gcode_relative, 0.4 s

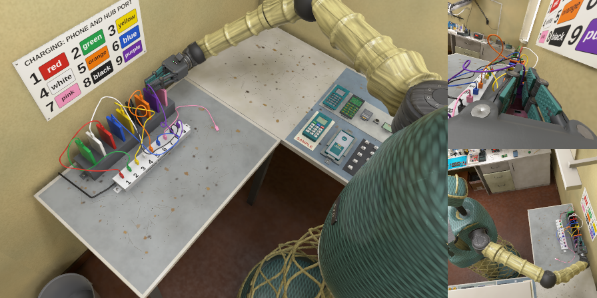R 840 -395 181, 40 91 -4, 91 -40 1, 11. Camera 382 350 1117, 11 -52 -84, -94 -32 7

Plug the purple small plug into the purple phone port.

G91 G1 X-0.1 Y-0.4 Z0.2 A0.1 B0.0 C-0.3 S24.0
